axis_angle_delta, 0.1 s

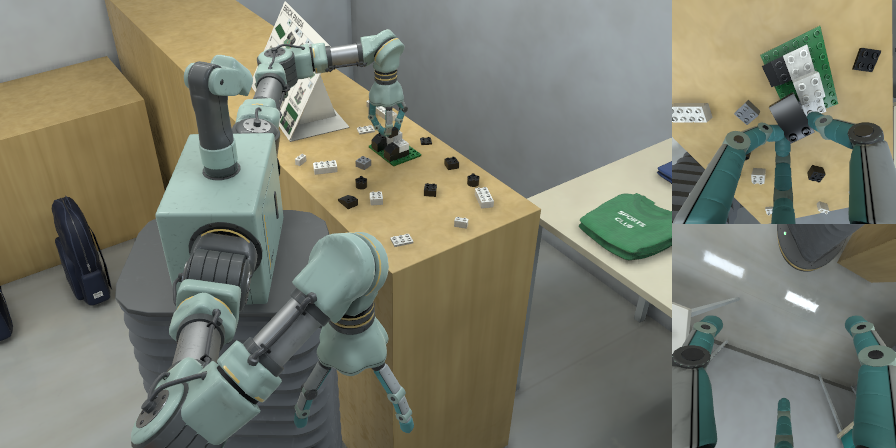R 277 -441 1246, 0 0 -100, 89 46 0, 142, tips 0 -82 147, 71 41 147, -71 41 147. L 318 654 1047, 0 -1 -100, 76 66 0, 18, tips 0 37 146, 5 -5 144, -5 -5 145. Base. Camera 328 -1118 2048, -7 80 -59, 100 5 -5

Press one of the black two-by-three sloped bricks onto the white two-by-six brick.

right position: 0.0 0.0 0.0; rotation: 0.72 0.69 0.01 0.1
left position: -0.6 5.3 0.0; rotation: 0.07 -0.03 -1.00 5.7; gripper: 2.1; thumb: 0.0 -2.4 -0.8; index: -2.4 1.5 -1.9; middle: 2.4 1.5 -1.9
base: 0.0 0.0 0.0
